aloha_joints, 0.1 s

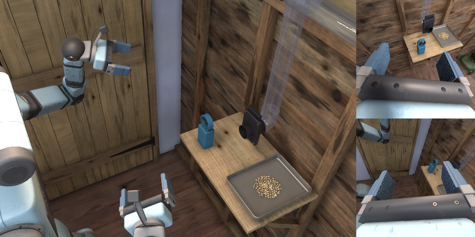R joints 28 44 14 142 -74 67 -26, 367 -254 425, 35 93 -10, 87 -28 40, 94. L joints 52 34 -13 137 -137 95 19, 513 250 431, 89 -33 -31, -39 -90 -19, 94. Torso joints 428. Camera 214 -710 1140, 33 63 -71, 89 -46 0
[0.908, 0.589, -0.225, 2.387, -2.388, 1.660, 0.325, 1.00, 0.494, 0.767, 0.247, 2.482, -1.294, 1.161, -0.453, 1.00, 0.428]

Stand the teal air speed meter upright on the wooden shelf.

[0.905, 0.547, -0.338, 2.320, -2.493, 1.691, 0.389, 1.00, 0.493, 0.767, 0.248, 2.482, -1.293, 1.162, -0.454, 1.00, 0.428]
